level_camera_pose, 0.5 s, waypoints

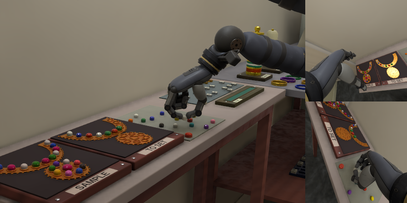R 87 331 1110, -1 100 0, -99 -1 -12, 1, tips 18 34 106, 19 57 108, 7 43 68, -10 40 60, -21 40 54. L -74 -6 886, 0 100 0, 95 0 -31, 96, tips 15 12 123, 21 -106 124, 4 -106 125, -13 -107 122, -28 -104 102. Camera 360, 1 25 97, 100 -4 0
R522583527499600500401499488001t500500500i500500500m500500500r500500500l500500500 L482498472500600500595500469096t500500500i500500500m500500500r500500500l500500500

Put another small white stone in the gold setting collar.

R495577517500600500401500488000t501504498i501496498m500501496r500502496l500502496 L481499472
